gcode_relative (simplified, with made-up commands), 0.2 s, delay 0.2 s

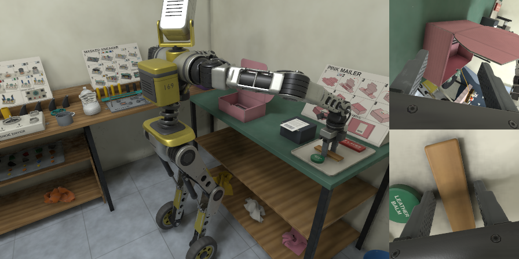R 416 -548 20, 2 0 -100, 99 -12 2, 50. L 558 252 152, -8 -87 -50, -2 -50 87, 64. Base. Camera -533 -935 642, 49 72 -48, 81 -59 -6

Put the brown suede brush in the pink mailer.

T1 G91 G1 X0.0 Y0.0 Z0.0 A0.0 B0.0 C0.0 S9.7
